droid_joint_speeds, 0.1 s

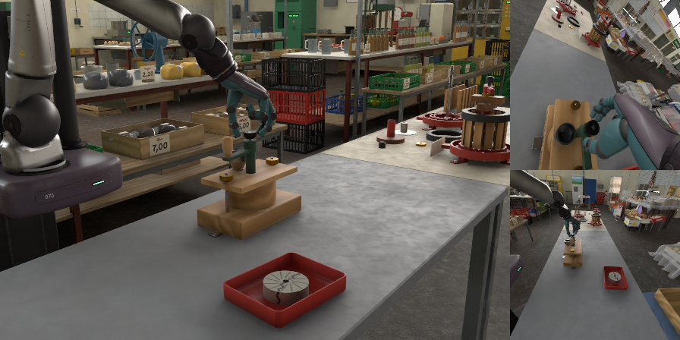R joints -16 11 18 107 23 30 -42, 424 303 205, 0 -1 -100, 53 85 -1, 39, tips 15 20 124, 24 74 125, 6 74 125, -10 40 66, -21 39 59. Torso joints 598. Base. Camera 1155 -554 446, -62 74 -28, 77 64 -1

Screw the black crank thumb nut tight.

[0.48, 0.48, 0.38, -0.55, 0.22, 1.11, -1.78, 0.60, 0.000, 0.000, 0.000, 0.000, 0.000, 0.000, 0.000, 0.000, 0.000, 0.000, 0.000, 0.000, 0.000, 0.000, 0.000, 0.000, 0.000, 0.000, 0.00]
